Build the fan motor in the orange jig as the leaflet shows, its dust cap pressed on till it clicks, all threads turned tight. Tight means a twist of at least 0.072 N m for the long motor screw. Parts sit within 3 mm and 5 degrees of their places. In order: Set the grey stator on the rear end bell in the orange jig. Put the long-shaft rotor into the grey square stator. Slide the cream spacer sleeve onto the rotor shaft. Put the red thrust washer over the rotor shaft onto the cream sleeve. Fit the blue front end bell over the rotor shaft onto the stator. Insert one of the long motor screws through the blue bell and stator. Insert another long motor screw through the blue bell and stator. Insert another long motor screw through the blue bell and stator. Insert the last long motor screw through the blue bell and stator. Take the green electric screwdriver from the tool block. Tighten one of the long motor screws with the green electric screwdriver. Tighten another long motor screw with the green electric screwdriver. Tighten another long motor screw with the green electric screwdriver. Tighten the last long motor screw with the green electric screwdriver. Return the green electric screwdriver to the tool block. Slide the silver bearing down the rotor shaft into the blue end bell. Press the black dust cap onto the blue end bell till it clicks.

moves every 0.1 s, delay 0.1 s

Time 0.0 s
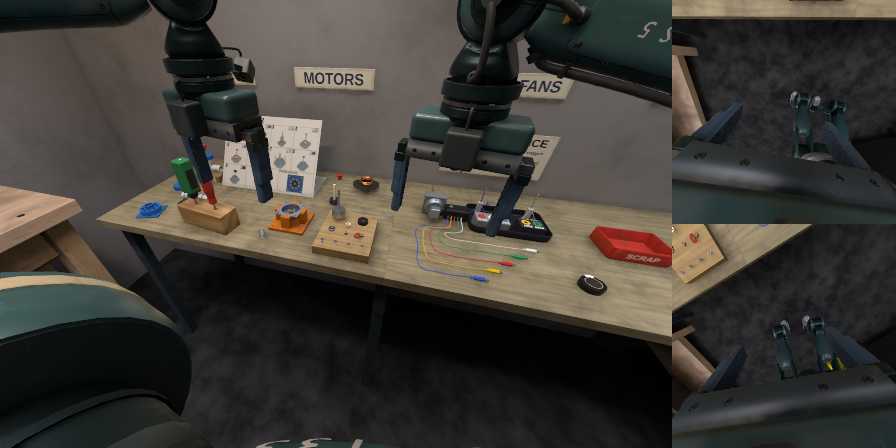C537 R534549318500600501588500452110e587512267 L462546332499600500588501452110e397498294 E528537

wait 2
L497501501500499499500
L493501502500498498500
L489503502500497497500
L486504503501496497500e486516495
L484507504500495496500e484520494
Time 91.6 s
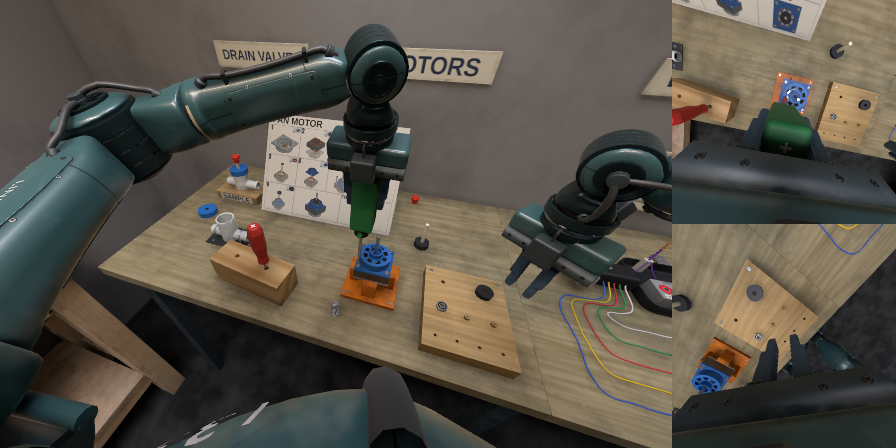C542 R573587309501600500553500415018e626535255 L512568339506598520595501470042e436529320 E510541

L500503500500500500500
hold
hold
hold
hold
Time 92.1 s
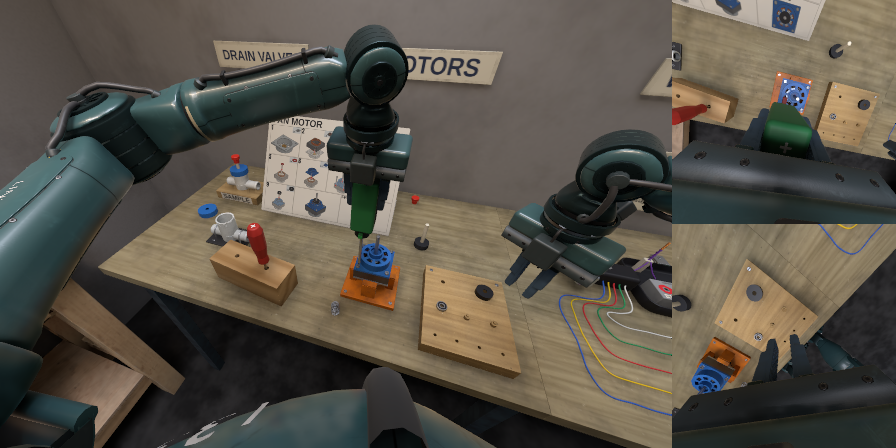C541 R573587309501600501553500415018e626535255 L512568339506598520595500470042e436530320 E510541

hold
hold
hold
hold
L501503500
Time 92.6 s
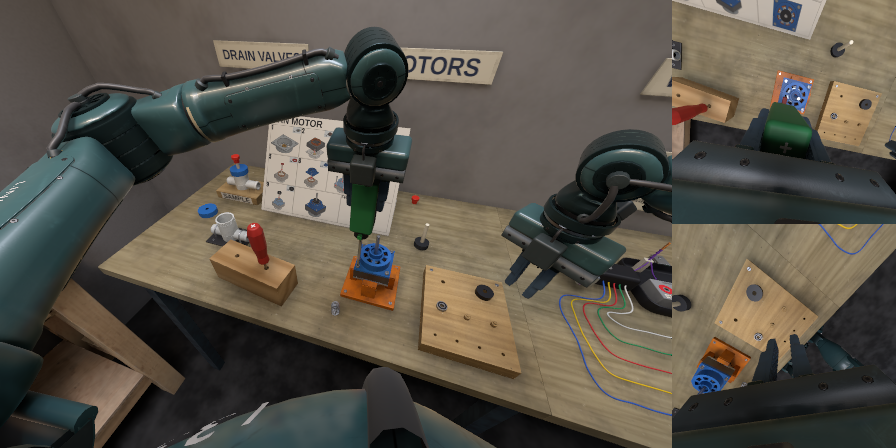C542 R573587309501600500553500415018e626535255 L512568339505598519595501470042e436530320 E510541

L501507500
L501508500
L501510501
Le498502500
hold
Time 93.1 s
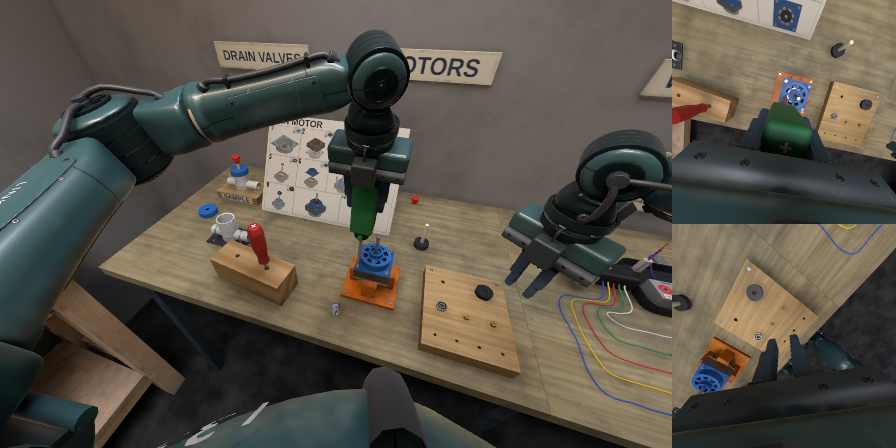C541 R573587309501600501553500415018e626535256 L512569339505598520595501470042e437530320 E510541

L501511501
hold
hold
L501511502
hold
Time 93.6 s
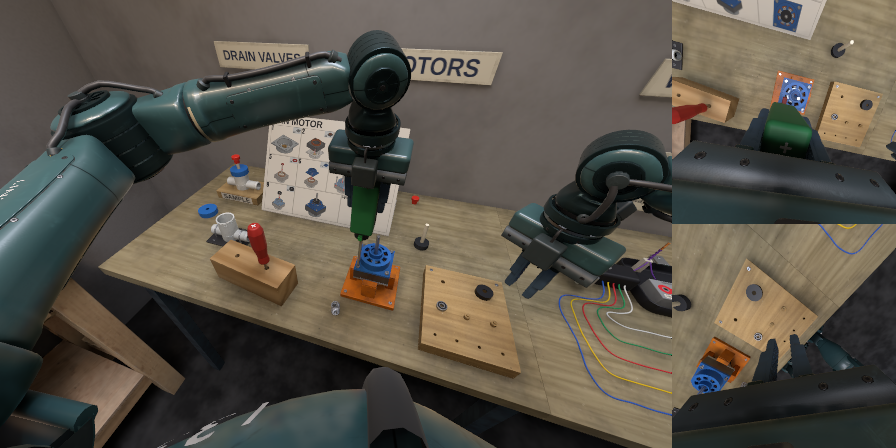C541 R573587309501600501553500415018e626535256 L512569339505598520595502470042e437529320 E510541

hold
L500511501
hold
hold
hold
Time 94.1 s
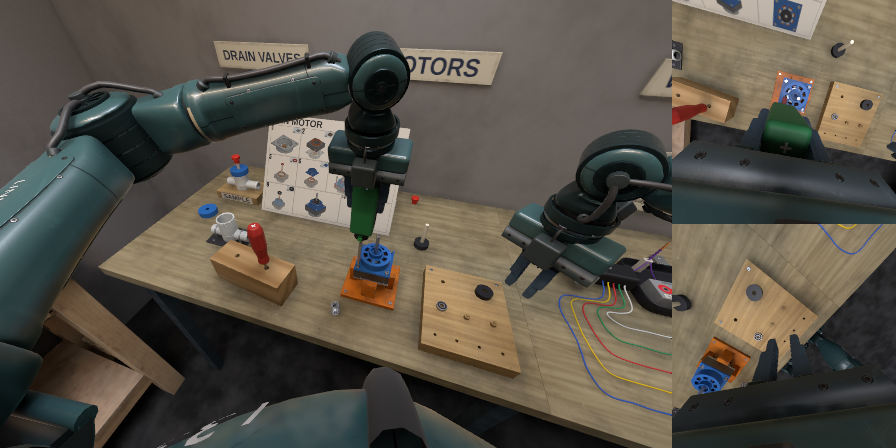C541 R573587309501600501553500415018e626535256 L512569339505598520595501470042e437529320 E510541

hold
hold
L499510501
hold
hold
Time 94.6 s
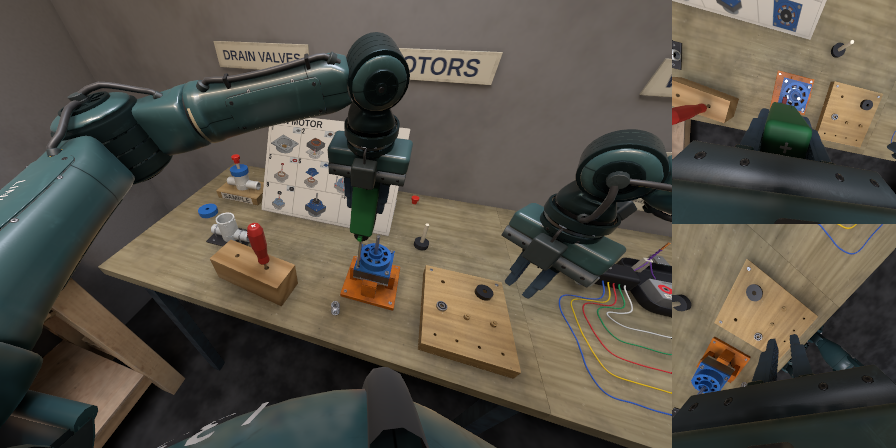C541 R573587309501600501553500415018e626535256 L512569339505598520595501470042e436530320 E510541

hold
hold
hold
hold
hold
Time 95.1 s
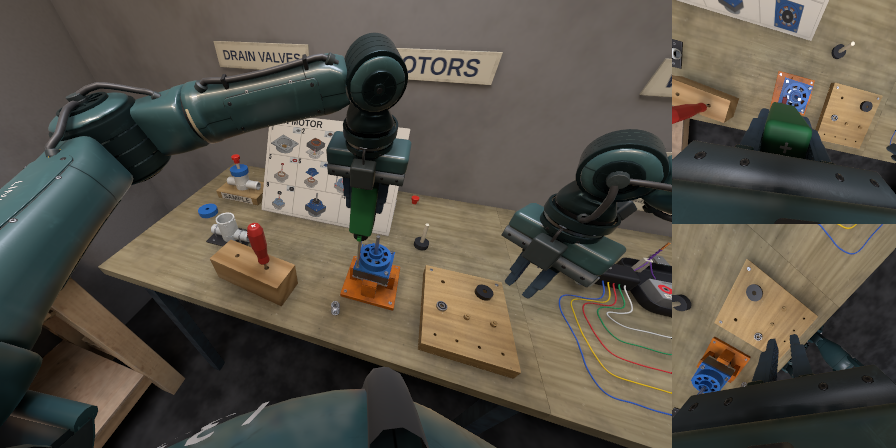C541 R573587309501600501553500415018e626535256 L512569339505598521596501471042e436530320 E510541

hold
L500505501500499500500
L500501501500496500500
L500496501
L500490501
L501483500500502500500
L505482498500505500500
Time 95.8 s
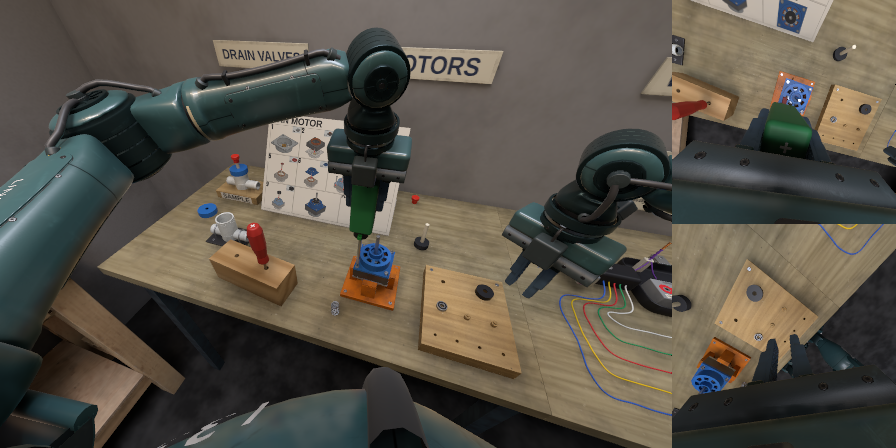C542 R573587309501600500553500415018e626534255 L512567339504598521597501475042e437528320 E510541

L516486494500505500500
L527493491
L533499490
L530503491
L520508493
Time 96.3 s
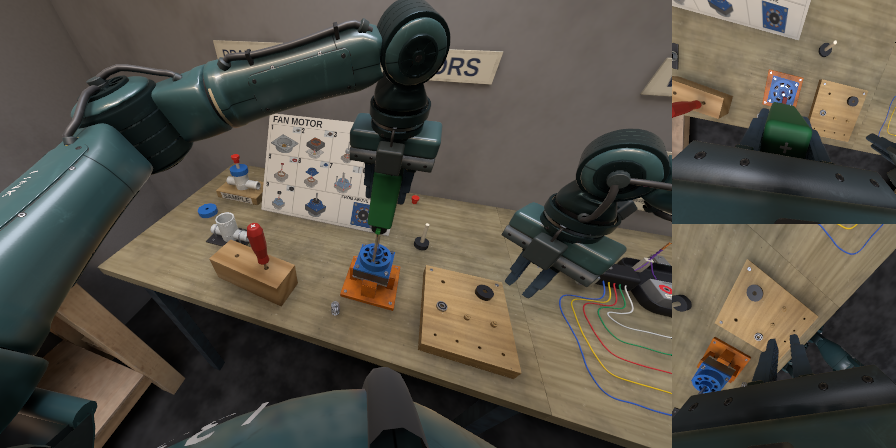C542 R573587309501600501553500415018e626535255 L521563336505598520595501470042e446526320 E510541

L509511497e507502500
L502508499
hold
hold
L500499500
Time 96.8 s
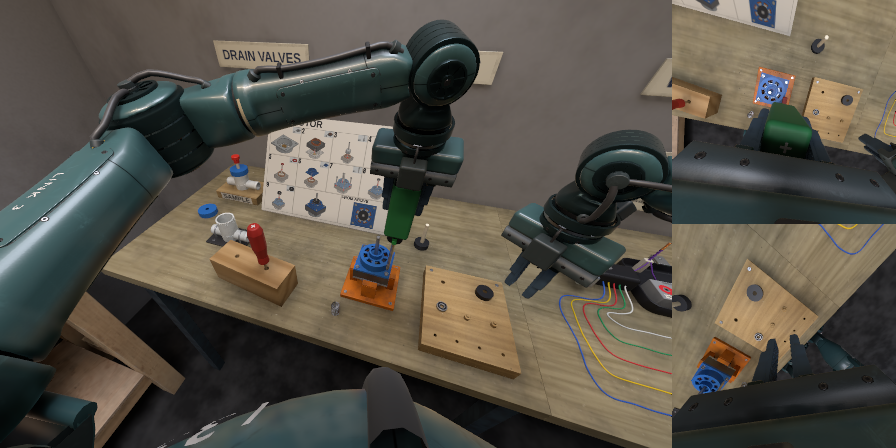C542 R573587309501600500553500415018e626535255 L527567334505598520595501470042e451527319 E510541

hold
L500500499
L499502499
L499503499
L499503500
L500503500
L500503500
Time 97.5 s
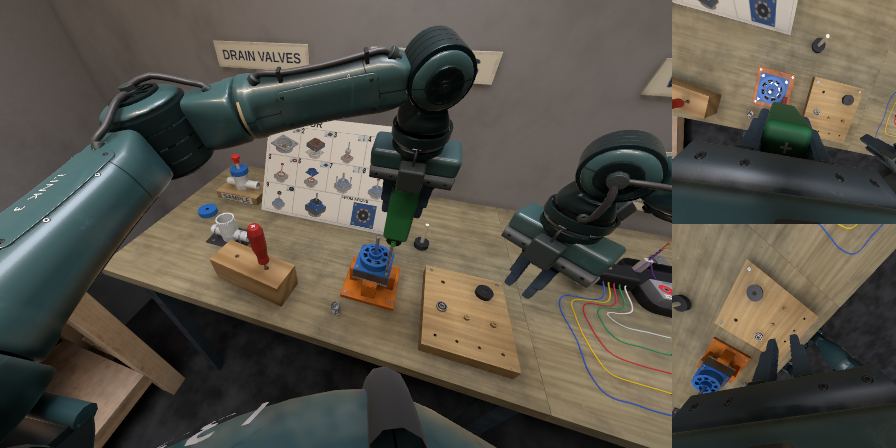C542 R573587309501600500553500415018e626535255 L527568334506598520595501470042e450527319 E510541

hold
hold
L500505500
L500508500
L500510500
L500512501
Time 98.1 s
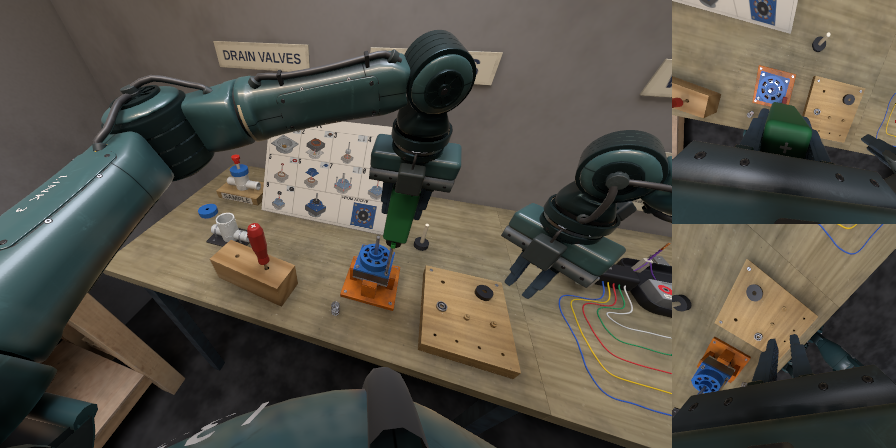C541 R573587309501600501553500415018e626535256 L527568333505598520595501470042e451528320 E510541

hold
hold
hold
L500513502
hold
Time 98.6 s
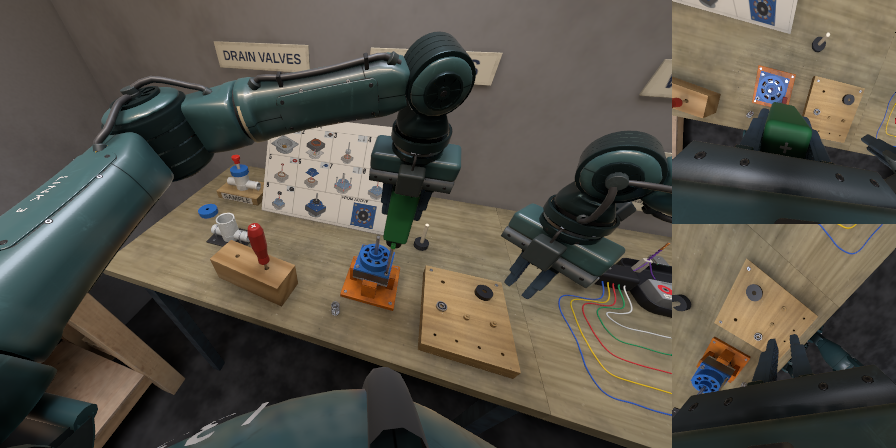C541 R573587309501600501553500415018e626535256 L527569333506598520595501470042e450528320 E510541

hold
L500513501
hold
hold
hold
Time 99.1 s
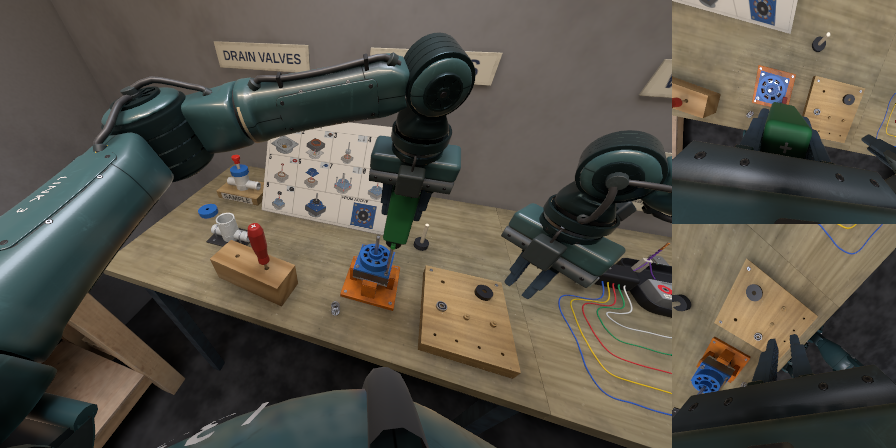C541 R573587309501600501553500415018e627535256 L527569333506598521595501470042e450528320 E510541

hold
L500513502499499500500
hold
hold
hold
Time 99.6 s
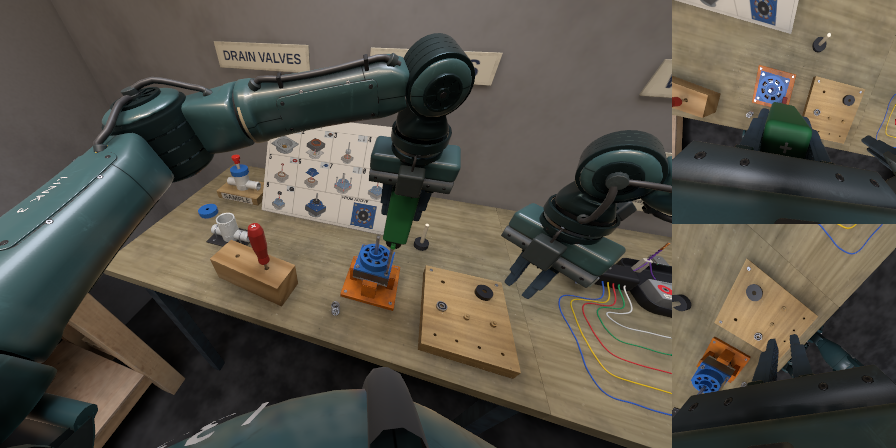C541 R573587309501600501553500415018e627535256 L527569333506598520596501471042e450528320 E510541

hold
hold
hold
hold
hold
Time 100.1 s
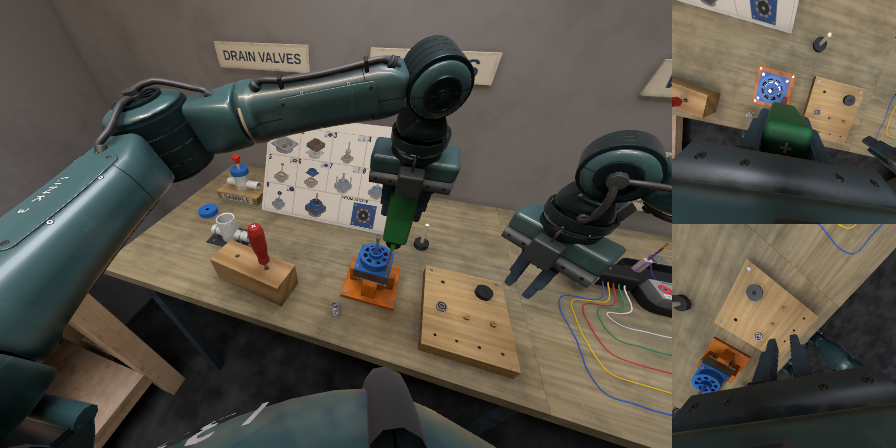C541 R573587309501600501553500415018e626535256 L527569333505598520596501471042e450529320 E510541

L500510501
hold
hold
hold
hold
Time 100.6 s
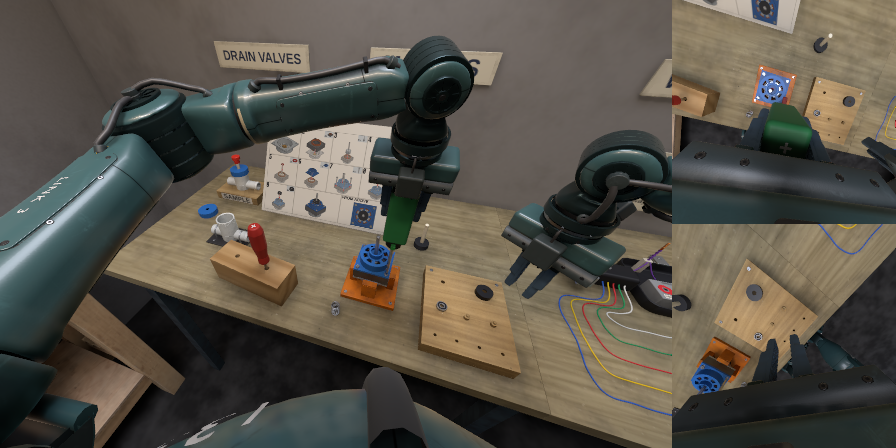C541 R573587309501600501553500415018e627535256 L527569333505598521596501473042e450529320 E510541

hold
hold
hold
L500506501500499500500
L500501501500497500500
L500496501500497500500
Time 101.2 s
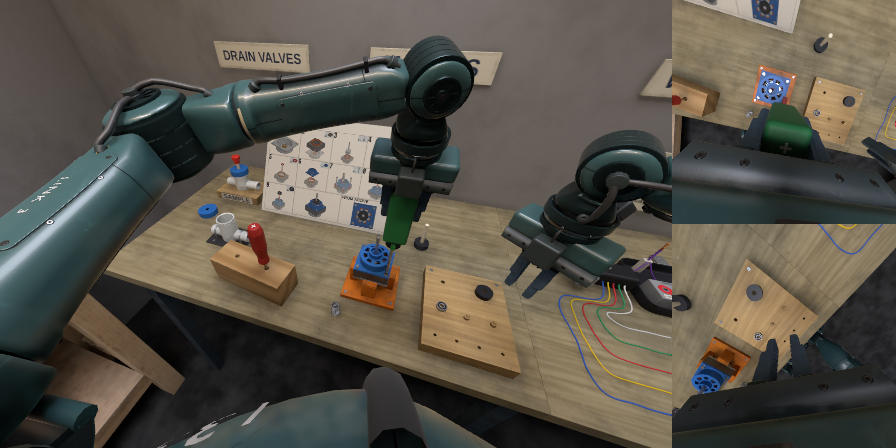C541 R573587309501600501553500415018e626535256 L527569333505598520596501473042e450528320 E510541

L500491501
L501484501500502500500
L502482503500505500500
L506486514500505500500
L510493526
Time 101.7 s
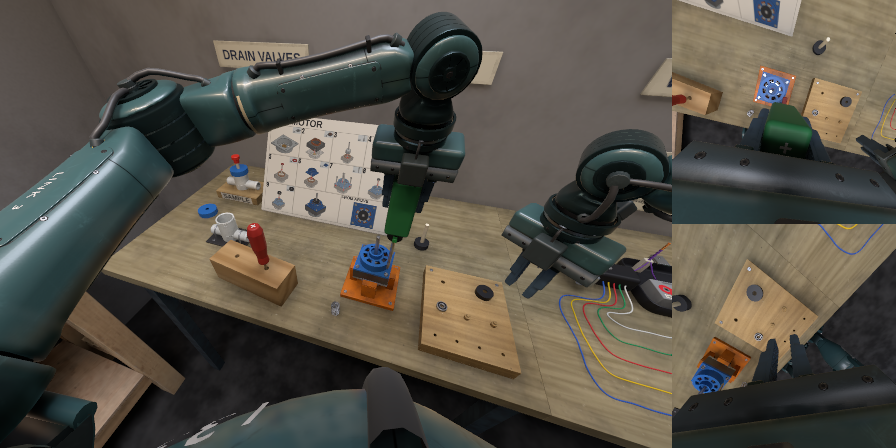C542 R573587309501600501553500415018e626535255 L527564335505598520596501471042e452526319 E510541

L513499532
L512503530
L508508520
L503511510e502503500
L501508503500500499500e500502501
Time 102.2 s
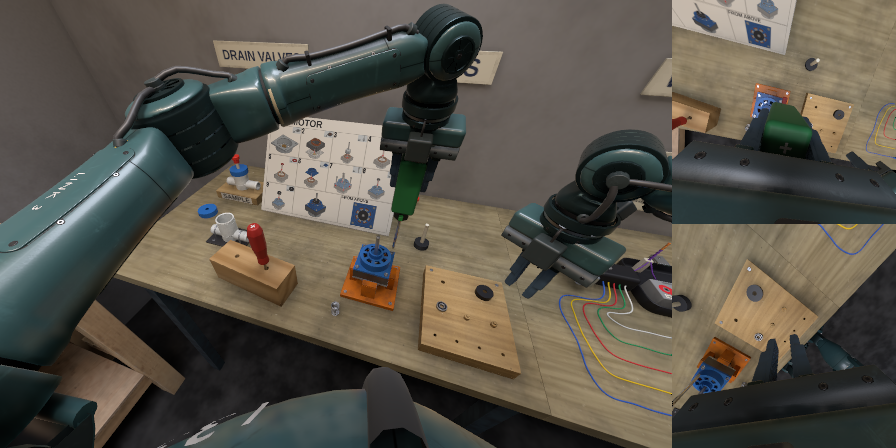C542 R573587309501600500553500415018e626535255 L532565348505598520595501470042e458526318 E510541

Le498499500
hold
hold
hold
hold
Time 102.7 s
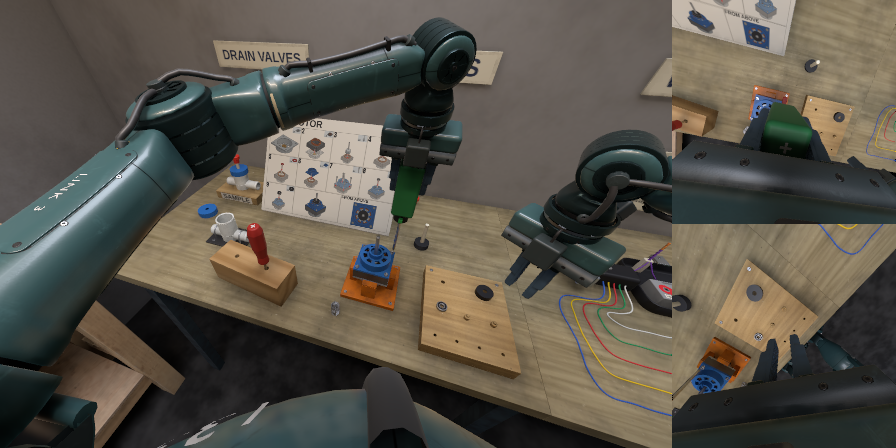C542 R573587309501600500553500415018e626535255 L532567348506598520595500470042e458527318 E510541

L499500499
L498502499
L498503499
L499503499
L500503500
L500503500
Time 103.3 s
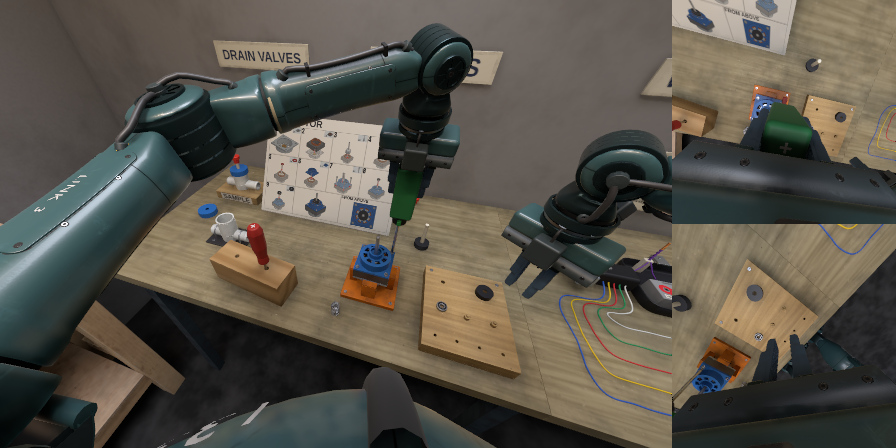C542 R573587309501600500553500415018e626535255 L532568348506598520595500470042e457527318 E510541

hold
hold
L500503500
L500507500
L500509500
L500511501
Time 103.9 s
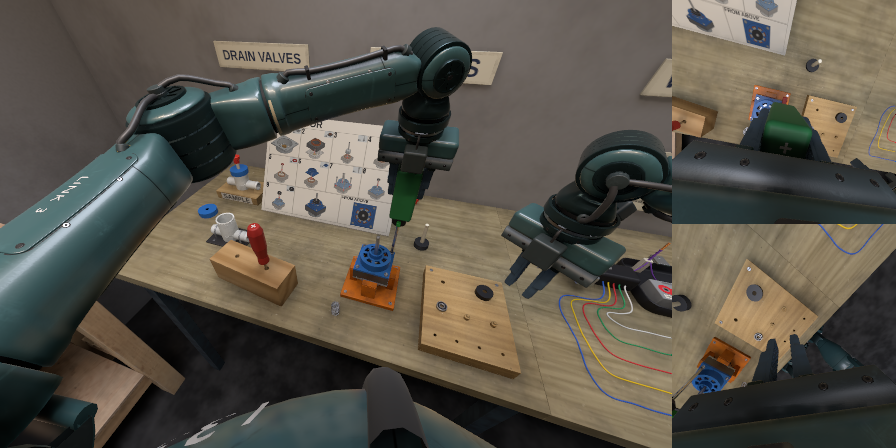C541 R573587309501600501553500415018e626535256 L532569348506598520595500470042e457528319 E510541

hold
hold
L501511501
hold
L501512501
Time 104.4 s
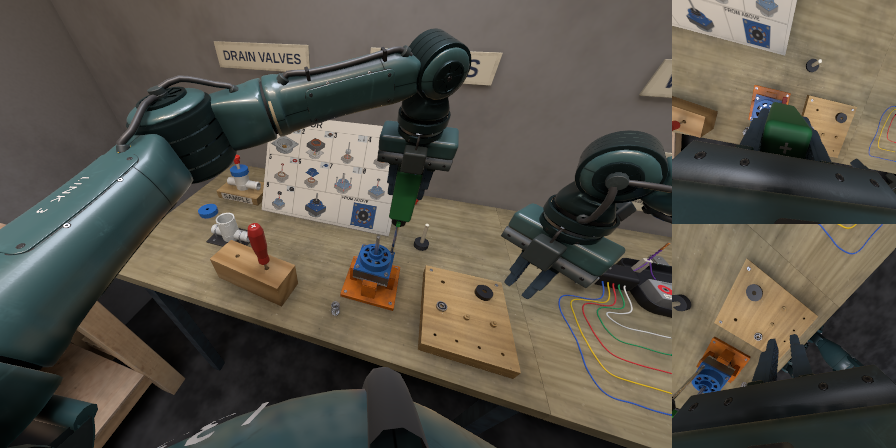C541 R573587309501600501553500415018e627535256 L532569348506598520595500470042e457528319 E510541

hold
L500512501
hold
hold
hold
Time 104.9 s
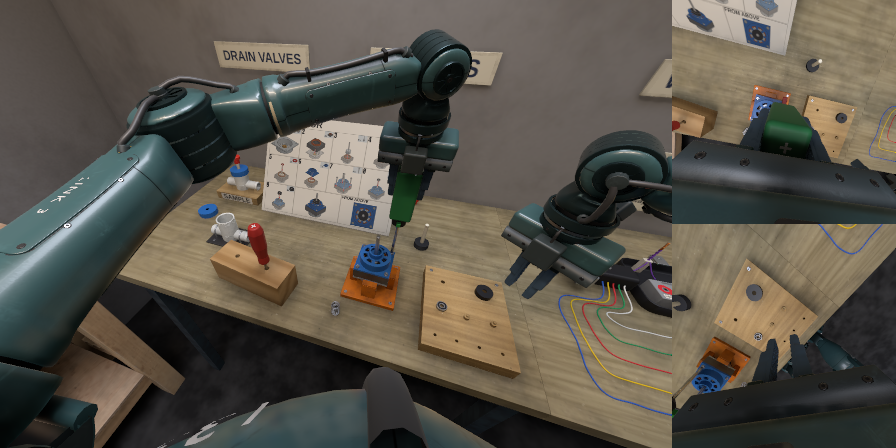C541 R573587309501600501553500415018e626535256 L532569348506598521595501470042e457528319 E510541

hold
hold
hold
hold
hold
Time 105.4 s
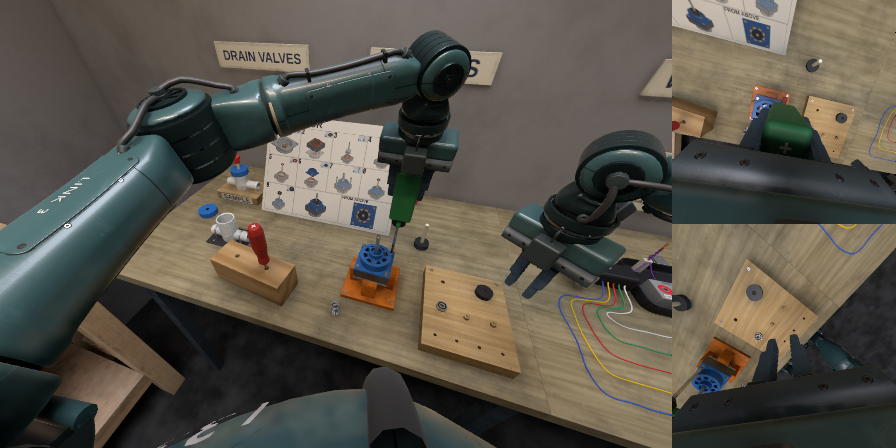C541 R573587309501600501553500415018e626535256 L532569348506598520595501470042e457528319 E510541

hold
hold
hold
hold
hold
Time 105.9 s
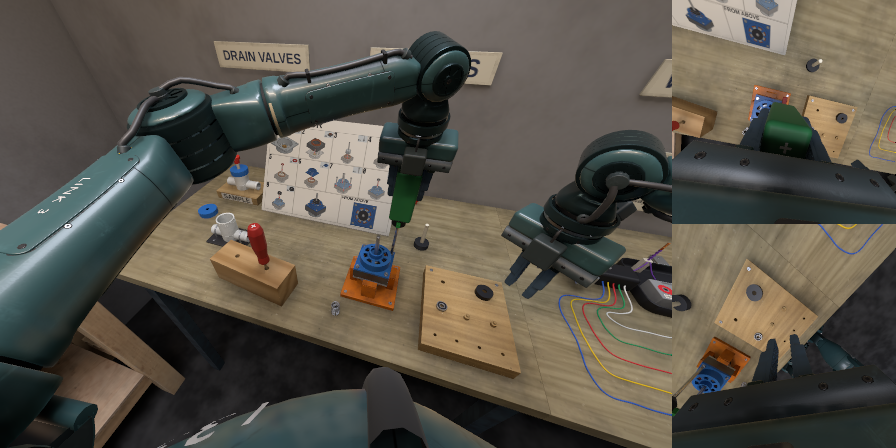C541 R573587309501600501553500415018e627535256 L532570348506598520596500471042e457528319 E510541

hold
hold
hold
L501505500500499501500
L501501500500496501500
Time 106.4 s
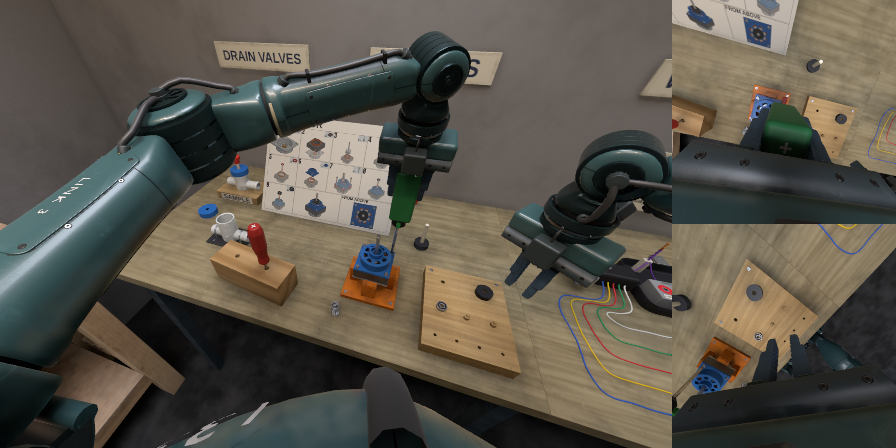C541 R573587309501600501553500415018e626535256 L532570348505598521596501472042e458528319 E510541

L500496501499496500500
L499491501
L499484500500503500500
L497481500500506500500
L486486504
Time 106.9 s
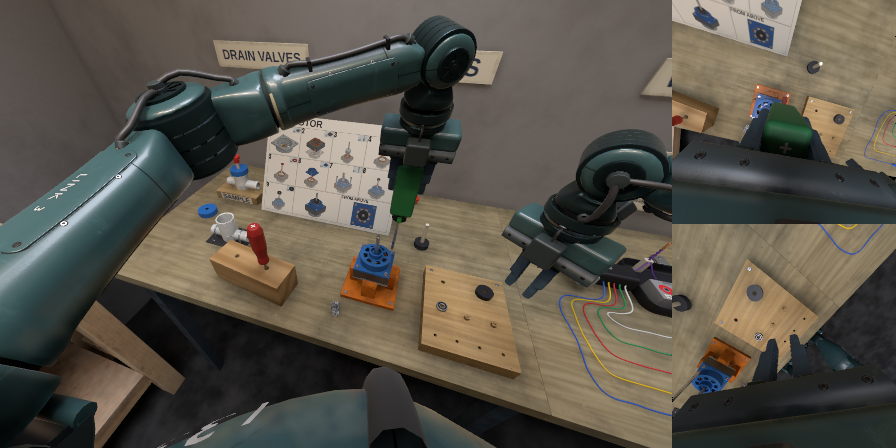C542 R573587309501600500553500415018e626535255 L531565348505598520596501473042e458527318 E510541

L474493510500501500500
L468499512
L470503511
L479508507
L490510503e490503501
